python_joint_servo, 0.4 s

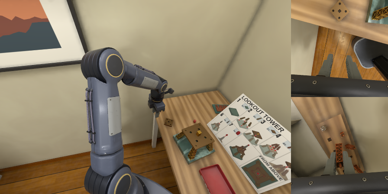R joints 55 29 13 75 -25 53 -65, 408 -625 207, 12 -13 -98, 48 -86 17, 14. L joints 8 30 2 100 -27 51 -22, 467 277 181, 0 0 -100, -54 -84 0, 30. Torso joints 585. Base. Camera 39 46 801, 58 41 -71, 58 -82 0
right.servo_j([0.959, 0.506, 0.222, 1.316, -0.432, 0.929, -1.134])
right.gripper.move(0.014)
left.servo_j([0.139, 0.525, 0.032, 1.746, -0.479, 0.890, -0.379])
left.gripper.move(0.030)
torso.move(0.585)
base.move(0.000, 0.000, 0.000)

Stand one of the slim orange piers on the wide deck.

right.servo_j([0.680, 0.425, 0.153, 1.387, -0.488, 1.050, -0.625])
right.gripper.move(0.000)
left.servo_j([0.140, 0.525, 0.032, 1.746, -0.478, 0.889, -0.380])
